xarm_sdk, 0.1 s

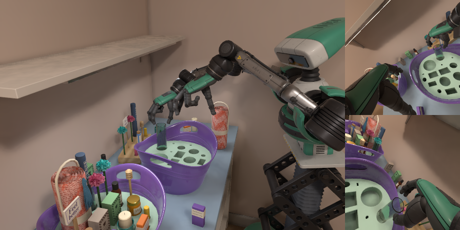R 642 65 247, 13 11 -98, 86 48 17, 54, tips 15 12 124, 24 81 125, 7 81 125, -10 40 64, -22 40 57. L 480 276 379, 0 0 -100, -100 0 0, 96, tips 15 12 123, 24 -105 124, 6 -106 125, -10 -40 66, -22 -39 60. Base. Camera 429 1073 684, 15 -92 -37, -99 -15 -2
right.set_servo_cartesian([641.6, 65.2, 247.1, 170.0, -1.8, 119.7])
right.set_gripper_position(476)
right.move_thumb(14.8, 12.0, 124.1)
right.move_index(23.6, 80.7, 125.0)
right.move_middle(6.6, 80.9, 125.2)
right.move_ring(-10.3, 40.1, 64.1)
right.move_little(-22.1, 39.8, 57.5)
left.set_servo_cartesian([479.9, 276.2, 379.3, 180.0, 0.0, -90.0])
left.set_gripper_position(850)
left.move_thumb(15.1, 12.3, 123.0)
left.move_index(23.9, -105.4, 124.3)
left.move_middle(5.9, -106.2, 125.3)
left.move_ring(-9.9, -40.0, 66.3)
left.move_little(-21.5, -38.8, 60.0)
base.move(0.0, 0.0, 0.0)

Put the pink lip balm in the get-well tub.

right.set_servo_cartesian([616.8, 64.9, 271.2, 170.1, -1.9, 119.7])
right.set_gripper_position(481)
right.move_thumb(14.9, 12.1, 124.2)
right.move_index(23.6, 80.9, 125.1)
right.move_middle(6.5, 80.7, 125.1)
right.move_ring(-10.3, 40.1, 65.3)
right.move_little(-21.1, 39.8, 59.2)
left.set_servo_cartesian([479.6, 276.1, 379.0, 180.0, 0.0, -90.0])
left.move_thumb(15.1, 12.0, 123.1)
left.move_index(23.5, -105.5, 124.3)
left.move_middle(5.5, -106.2, 125.3)
left.move_ring(-9.7, -40.1, 67.0)
left.move_little(-21.3, -38.8, 59.8)
